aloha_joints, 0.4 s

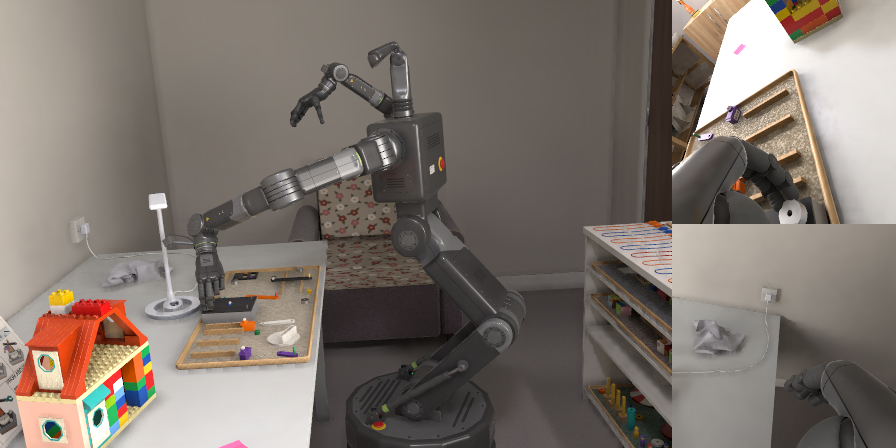R joints 105 61 -63 102 -82 83 -133, 462 -226 478, -5 41 -91, 99 12 0, 96, tips 15 -12 123, 21 106 124, 4 106 125, -13 107 122, -28 104 102. L joints 76 62 -96 70 64 -95 138, 413 581 62, 0 0 -100, 60 -80 0, 17, tips 15 -30 124, 24 -63 125, 6 -62 125, -10 -42 56, -22 -42 51. Torso joints 286. Base. Camera -648 1992 696, 41 -88 -24, -91 -40 -7
[1.323, 1.090, -1.683, 1.213, 1.125, -1.652, 2.415, 0.18, 0.015, -0.030, 0.124, 0.024, -0.063, 0.125, 0.006, -0.062, 0.125, -0.010, -0.042, 0.056, -0.022, -0.042, 0.051, 1.833, 1.067, -1.100, 1.787, -1.429, 1.440, -2.317, 1.00, 0.015, -0.012, 0.123, 0.021, 0.106, 0.124, 0.004, 0.106, 0.125, -0.013, 0.107, 0.122, -0.028, 0.104, 0.102, 0.286, 0.000, 0.000, 0.000]

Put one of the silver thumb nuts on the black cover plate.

[1.314, 1.085, -1.683, 1.204, 1.125, -1.643, 2.415, 0.03, 0.016, -0.040, 0.121, 0.023, -0.057, 0.123, 0.006, -0.057, 0.123, -0.011, -0.043, 0.056, -0.022, -0.042, 0.051, 1.833, 1.067, -1.100, 1.787, -1.429, 1.440, -2.317, 1.00, 0.015, -0.012, 0.123, 0.021, 0.106, 0.124, 0.004, 0.106, 0.125, -0.013, 0.107, 0.122, -0.028, 0.104, 0.102, 0.286, 0.000, 0.000, 0.000]
